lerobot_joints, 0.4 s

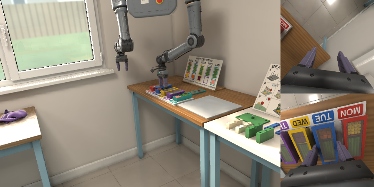R joints -8 8 -51 82 -6 -75 108, 184 -5 868, -9 -2 -100, 76 64 -8, 58. L joints -19 -9 26 110 -8 -90 -29, 285 360 993, 0 0 -100, 18 98 0, 66. Torso joints 721. Base. Camera -1653 -278 1400, 92 24 -30, 22 -97 -9
{"right_j1.pos": -8.4, "right_j2.pos": 7.8, "right_j3.pos": -51.4, "right_j4.pos": 81.9, "right_j5.pos": -6.1, "right_j6.pos": -74.6, "right_j7.pos": 107.6, "right_grip.pos": 61, "left_j1.pos": -18.7, "left_j2.pos": -9.2, "left_j3.pos": 25.6, "left_j4.pos": 110.4, "left_j5.pos": -8.0, "left_j6.pos": -89.6, "left_j7.pos": -29.3, "left_grip.pos": 71, "t1.pos": 720.7, "forward.pos": 0.0, "left.pos": 0.0, "turn_left.pos": 0.0}

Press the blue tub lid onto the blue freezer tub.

{"right_j1.pos": -7.0, "right_j2.pos": 8.1, "right_j3.pos": -54.7, "right_j4.pos": 80.4, "right_j5.pos": -3.6, "right_j6.pos": -73.9, "right_j7.pos": 108.7, "right_grip.pos": 51, "left_j1.pos": -18.7, "left_j2.pos": -9.2, "left_j3.pos": 25.6, "left_j4.pos": 110.4, "left_j5.pos": -8.0, "left_j6.pos": -89.6, "left_j7.pos": -29.3, "left_grip.pos": 71, "t1.pos": 720.7, "forward.pos": 0.0, "left.pos": -0.1, "turn_left.pos": 0.0}
